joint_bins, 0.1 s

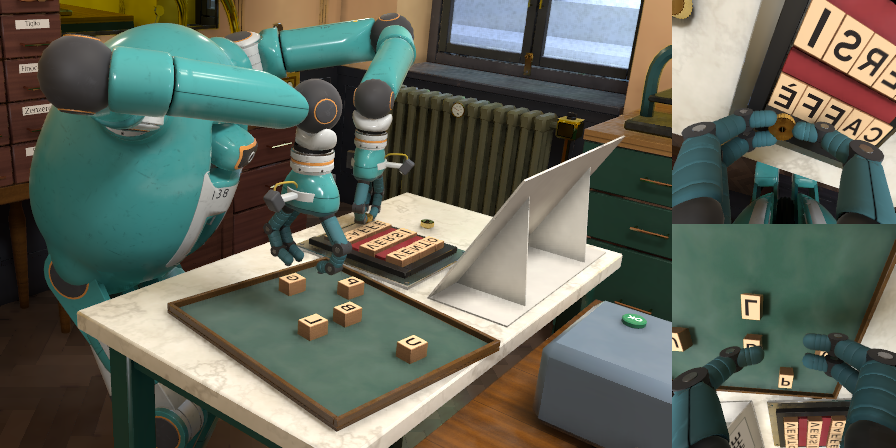R joints 113 100 -90 119 -77 81 65, 418 -355 84, 0 0 -100, -92 39 0, 38, tips 0 -28 129, 12 26 131, -12 26 131. L joints 121 44 -92 110 -81 74 -2, 417 19 31, 0 1 -100, -2 -100 -1, 14, tips 0 16 129, 12 -15 130, -12 -14 130. Torso joints 416. Base. Camera 705 -1323 523, -23 91 -34, 96 27 6

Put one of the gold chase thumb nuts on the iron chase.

128 128 128 128 128 128 128 76 128 128 128 128 128 128 128 128 128 127 128 129 128 127 129 84 0 128 128 128 128 128 128 128 128 128 128 128 128 128
